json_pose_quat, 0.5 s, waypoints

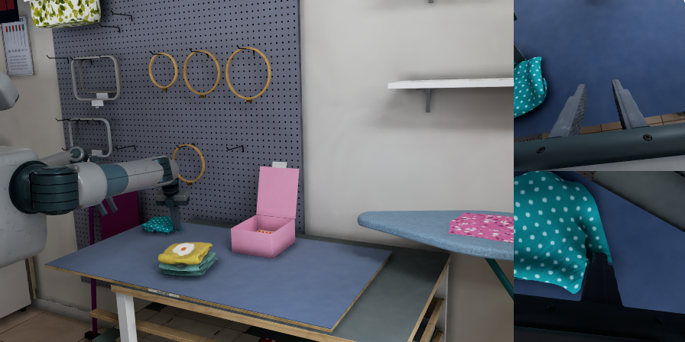R 838 22 28, 25 9 -96, 34 -94 0, 0. L 622 179 140, -1 -57 -82, -100 1 0, 42. Base. Camera -732 -1299 657, 84 50 -20, 50 -86 -4
{"right": {"position": [0.838, 0.022, 0.028], "rotation": [0.025, -0.976, -0.171, -0.131], "gripper": 0.000}, "left": {"position": [0.622, 0.179, 0.140], "rotation": [0.212, 0.669, -0.680, 0.211], "gripper": 0.042}, "base": [0.000, 0.000, 0.000]}

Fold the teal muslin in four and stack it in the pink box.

{"right": {"position": [0.824, 0.011, 0.024], "rotation": [0.015, -0.981, -0.173, -0.091]}, "left": {"position": [0.621, 0.179, 0.140]}}
